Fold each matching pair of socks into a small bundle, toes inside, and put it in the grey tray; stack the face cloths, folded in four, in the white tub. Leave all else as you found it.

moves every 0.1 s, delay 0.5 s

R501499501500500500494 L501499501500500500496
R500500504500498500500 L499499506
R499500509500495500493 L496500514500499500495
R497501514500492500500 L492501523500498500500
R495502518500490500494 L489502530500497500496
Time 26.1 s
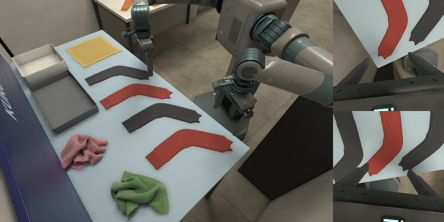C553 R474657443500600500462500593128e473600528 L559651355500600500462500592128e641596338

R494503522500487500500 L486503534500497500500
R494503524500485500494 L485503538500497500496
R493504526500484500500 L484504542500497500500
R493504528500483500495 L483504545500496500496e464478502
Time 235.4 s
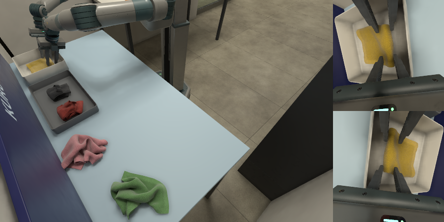C553 R305684500488591461430464438034e338620608 L321684483460591493570536562034e417593445

R505482506501500499500 L507482503501500499500
R504482506501500498500 L507482503501500498500
R504482507502500498500 L508482502502500498500
R503481507502500498500 L509481502502500498500e504490499
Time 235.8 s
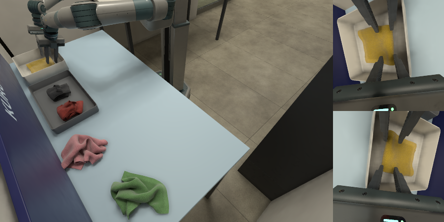C553 R306680501489592462429466438034e338619609 L322680483461592493571534562034e418591445

R503480508502500498500 L510480500502500498503
R502480508502500498503 L510480500502500498500
R501480509502500498500e499487499 L509481499502500498500
R501483508 L508483500502500498500
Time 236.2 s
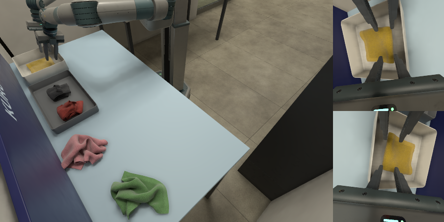C553 R308675503490592463429468438037e338616610 L324675484462592494571533562037e419588444

R501486507 L507486499
R501491504501500499500
hold
hold
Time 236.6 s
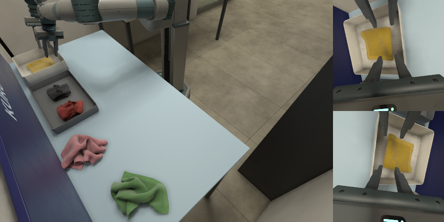C553 R308669506492593465428470437040e338613611 L327669484464593496572530563040e421585443

hold
hold
hold
B500502501
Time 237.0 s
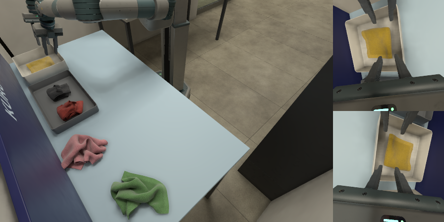C553 R308665507493594466428472437040e338609612 L329665484466594498572528563040e423583442

B500508503
B500516507
B499526512
R503498497 L503499497 B499535517
R503498498 B498543520
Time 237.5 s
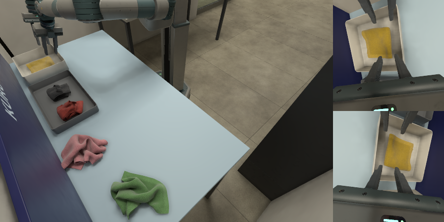C553 R308665507494594467428473437040e338609611 L329665484466594498572528563040e423582442

B498550523
B497556526
B497561529
B497566532
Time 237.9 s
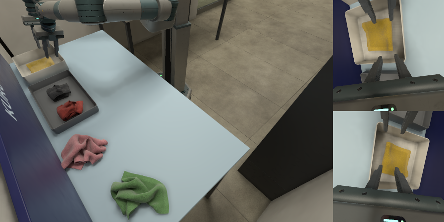C553 R315665493495594466430473434040e341609597 L336665471466594496570528566040e432582432

B497569534
B496572534
B496573535
B496574535
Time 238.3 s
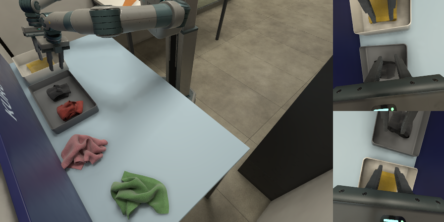C553 R333665461497594466435473429040e351609567 L356665440466594494565528571040e454582408

B497572535
B497570533
B497566532
B497562530
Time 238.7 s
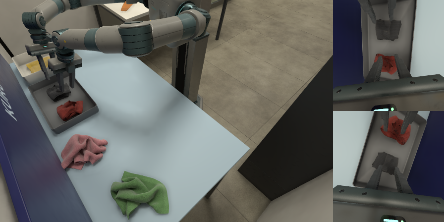C553 R360665421501594466442473423040e368609528 L385665402467594491558528577040e486582380

B497557527
B498551524
B498544521
B499536517
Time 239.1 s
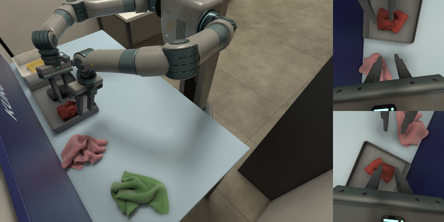C553 R390665383504594467450473418040e388609491 L417665367468594488550528582040e520582356

B499527513
B499519509
B500510505
hold
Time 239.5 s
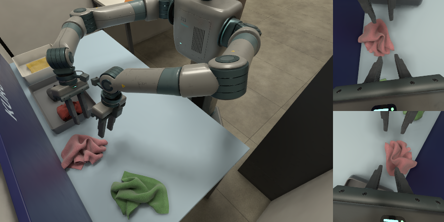C553 R413665360506594467455473415040e401609471 L441665346469594486544528585040e541582343

hold
hold
hold
hold
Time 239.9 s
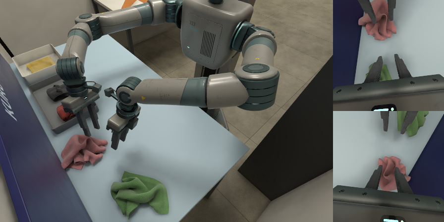C553 R426665349507594467458473413040e411609457 L454665335469594485541528587040e556582334

R505499498500503500500 L506499496500502499500
R507500495501507499500 L510500492500504498500
R511501492501510498500 L514501487500506497500
R514501489502513498500 L518501483500507497500
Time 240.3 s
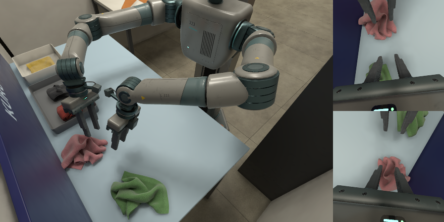C553 R425665349507594467458473413040e412609456 L453665335470594485541528587040e557582334

R516501487502515497500 L522501480501509496500
R518501486502517497497 L524501477501510496500
R519502484502518497500 L527502475501511495500e517508492
R520502483502520497500 L528503473500511494500e516507493
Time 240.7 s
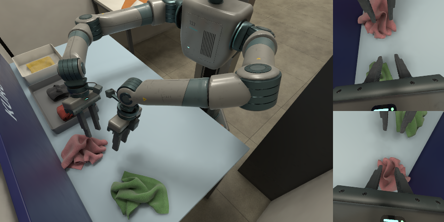C553 R427665347506594467454474415040e413609454 L456665333471594485545527585040e559583333

R522502482502521496500 L530502472500512494500e516508493
R523502482502522496500 L531502470500512494497e516509493
R524502481502523496500 L532502470501513494500e516508494
R525502481502523496500 L533502468500513493500
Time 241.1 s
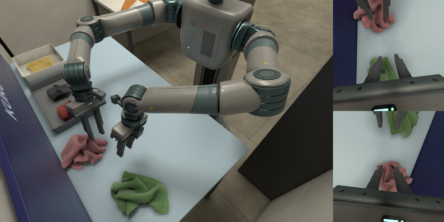C553 R432666343504595468439477424037e416609448 L462666327473596489554524581040e565585330

R526502480502524496500 L533502468501514493500
R525502480503524496500 L534502468500514493500
R525503480503524496500 L533502468500514493500
R526503480503524496500e531498469 L533502468500513493500e504507497
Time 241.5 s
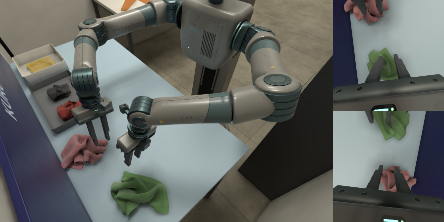C553 R438667337501595470423482439037e422608441 L471667317478597493565520573037e571587328

R526503480502524496500 L533502469501513493500
R525502481502524496500 L532501470501513494500
R524502482502523496500 L530501471500512494500
R523502482502522496500 L529501472500512494500
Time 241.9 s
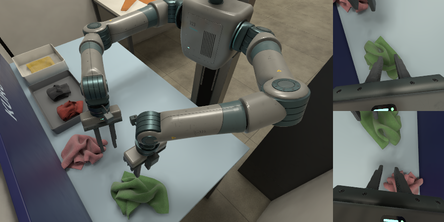C553 R445668331498596473411486457037e427608434 L480668308484599496575515564037e574588327

R523502483502521496500 L527501474500511495500
R522502484502520496497 L525501476500510495497
R520502486502519496500 L522501479500509496500
R519501487502518497500 L520501482500508496500e495502500
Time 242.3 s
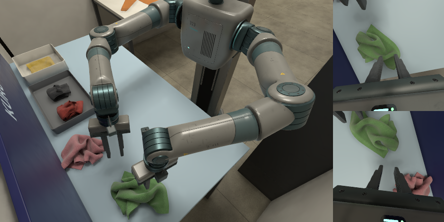C553 R453669325496597476402491481037e436607425 L490669298490600499584509553037e578590326

R516501488501516497500 L517500485500507496500e495502501
R515501489501514498500 L514499488500506497500
R512501492501512498500 L509499492
R511500494501510499500
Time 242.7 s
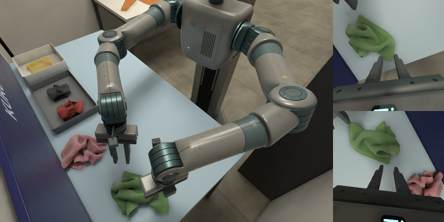C553 R460670319495598480400496503034e446608418 L498670290495600500590504543034e579592325

L502499499
R504499499
hold
hold
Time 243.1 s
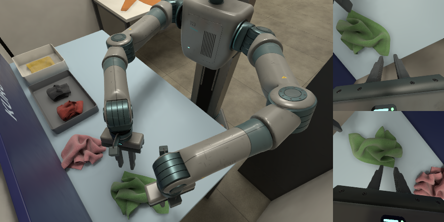C553 R465671315495598483402499520034e456608412 L504670285499600501593501536034e580593325

hold
hold
hold
hold
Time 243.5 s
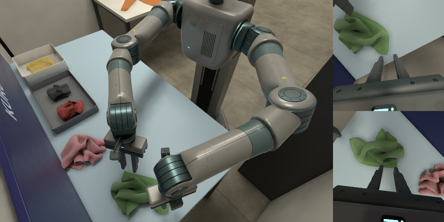C553 R467671313495599484404499527034e461608409 L504670284500600501594500535034e580593325

R499498504 L499498502
hold
hold
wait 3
R500503501 L499503502500503500500
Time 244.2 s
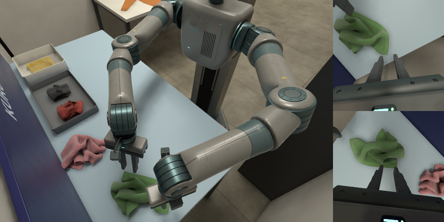C553 R467671313495599484404499527034e461608410 L504670284500600501594500535034e579593325

R499506501500500499500 L497507502500505500500
R498511500 L494512502501508501500
R498514500501500499500 L492515502502511501500
R497516500 L491517502503513502500
R497518500501500500500 L491520502503514502500
R497519500501500500500 L491521502503514502500
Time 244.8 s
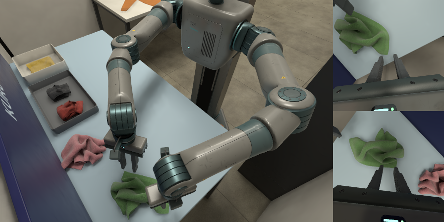C553 R467672313495599484404499527034e461608409 L504670284500600501594500534034e579594325

R498520499501500500500 L491522503503514502497
R498520500 L491521503502513502500
R497520500501500500497 L492521502502512502500
R498519501 L494519502501509501500
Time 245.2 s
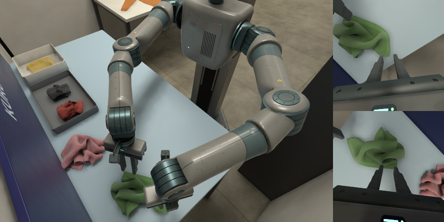C553 R466676313496599485404500527034e463611408 L502675284499600503597501523034e576598325

R499517502 L496519502501507501500e485514502
R499516503 L498517502
R500515503 L499516502
R500513503 L500513502500501500500
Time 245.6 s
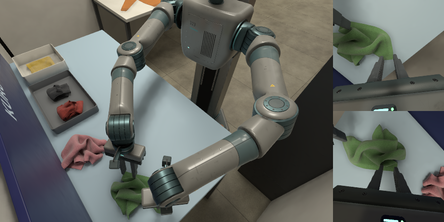C553 R465682312496599486404500527034e467614407 L499682285497600507599502510031e573602325

R501511503 L500511501
L500506501
R501504503500500500494 L500503501500500500493
R502503503 L499501501
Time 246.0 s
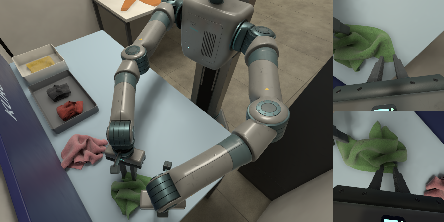C553 R465688311496599487404500527031e470617406 L498688284497600508600503501031e571606325

R502503502500500500495 L498502501500500500490
R503503502 L497501501
R503502502501500500494 L496501502500500500496
R504502502 L496501502
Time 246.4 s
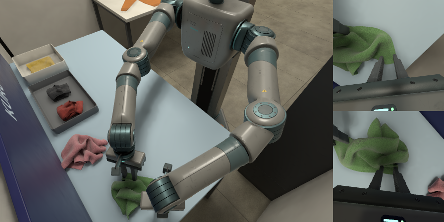C553 R465691311496599486404500527029e471619406 L497692285497600508600503500031e570608326

R504502502501501500495 L496501502500500500495
R505503502 L496501502
R504502503500501500497 L496501502500500499497
R505502503500500500500 L496501502
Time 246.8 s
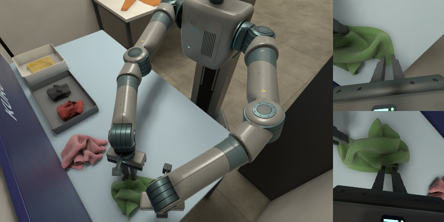C553 R465691311496599486404500527020e471619406 L497692285497600508600503500019e569609326

R504502503 L496501502
R504503503
hold
hold
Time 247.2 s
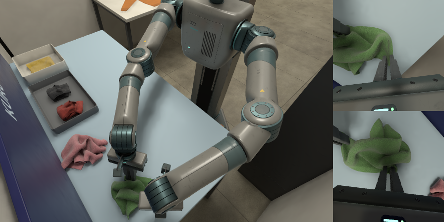C553 R466691310496599487404500527009e475619404 L496692285496600508600504500007e568609326

R502502504500500500495
R502502504500500500495
hold
hold
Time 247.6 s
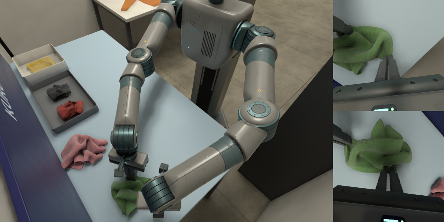C553 R467691310496599487404500527009e475619404 L494692285497600509600503500006e566609327

hold
hold
hold
hold
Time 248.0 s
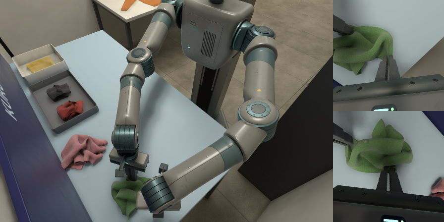C553 R468691310496599486404500527007e475619405 L494692285497600509600503500006e566609327

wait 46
R501498505 L502496502500497500500
R501493507500501499500 L503491502500494500500
R502486508 L505485503500491500500
R502480509500502499500e486488504 L506480504501489500500
R502475510500503499500 L507474504501487500500
R502472510 L508472505501485500500
R502470511500503499500 L509470504501484500500e512483499
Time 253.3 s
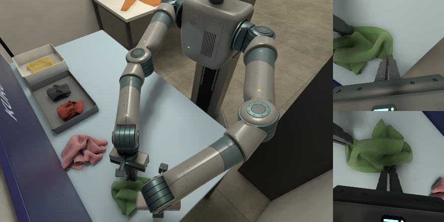C553 R468691310496599486404499527007e474619405 L494691285497600509600503501007e566609327

R502469511500503499500 L510469505501483500500e514481499
R502468511 L510468505501483500500
R502468511500502500500 L510467507501482500500
R503467511500502500500 L510468508501482500500
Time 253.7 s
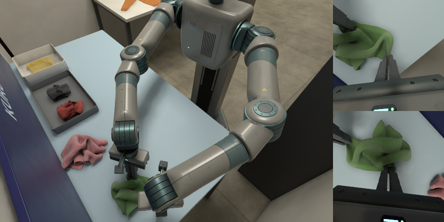C553 R468687312496599486404500529007e468616407 L496687285496600509599503511006e570606326

R502468512 L510467508501482500500
R503468513 L511468510500482499500
R503468513 L511467513500482499500
R503467514500498500500 L513467516500482499500e518480501
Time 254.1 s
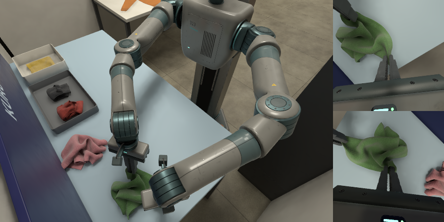C553 R468678314496599487405501532007e463611409 L499678286494599509596503528006e575600325

R504465515500497500500 L514465519500482500500e520478501
R504464516500496500500 L515464521501481500500e522476503
R504464518501495500500 L516464524501480499500e523478504
R505464518501495500500 L517464526501480499500e523479504
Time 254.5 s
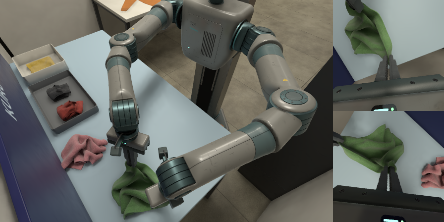C553 R469668317496599487406500534007e459606411 L502668288493599508589503546006e581594324

R505464519501494500500 L517464528500480499500e523479505
R504465519500493501500 L518465530500480499500
R504466519500493501500 L518466531500480499500
R503468519500492501500e492481509 L518468532501480499500
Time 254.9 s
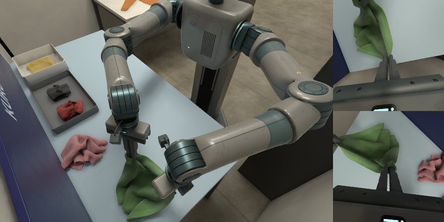C553 R470658321496599486405500531007e455600413 L506658293492599506578503562006e589587325

R502470519500492501500 L516470532501480499500
R501472519501492501500 L515472533501480499500
R499473519501492501500 L514473535500480499500
R497474520501491501500 L511474539500480498500e512480509
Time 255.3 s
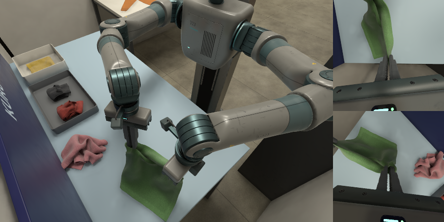C553 R472646327496599487403500524007e450593417 L511646301491600504561502579006e600578327

R496474520501490502500 L510474543500480498500e509478510
R495475522501488502500 L507475547500480498500e505476511
R494476522501487503500 L505475550500480498500
R494477523501487503500 L503477553500480498500
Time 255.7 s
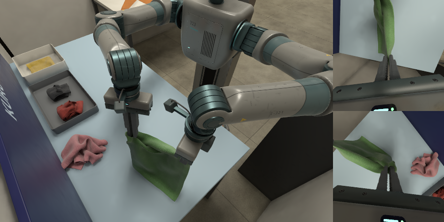C553 R473638331496599486402498517007e448588420 L516638309491600503545502589006e605574329

R493478523501486503500 L501479555499480498500
R493481523501486502500 L499481556499481499495
R492483524502485502500 L497483556500481499500e488473514
R492486524502486503500 L496485555500481499500
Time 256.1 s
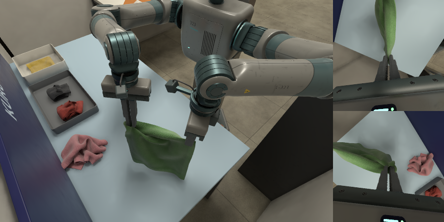C553 R472630337496599487400497507007e445584423 L519631321492600500525502597006e609567332

R492488524502486503500 L494488555500480498500
R492490525502485503500e486490518 L493491555500480498500
R492492526502485503500e486485520 L490493556501480498500
R491494528502484503500e485484522 L486494559501480499500
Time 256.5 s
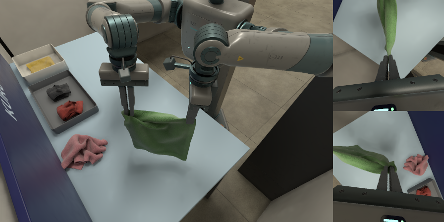C553 R469623344494599487401493491007e440580428 L520623339494600497502503600004e608558336

R491495530502483503500 L483495562502479499500
R490496531503482503490e484490523 L480495565502479499500
R489496532503482503500e484488525 L478496566502479499500
R489496532503482503500e485488524 L477496565502479499500
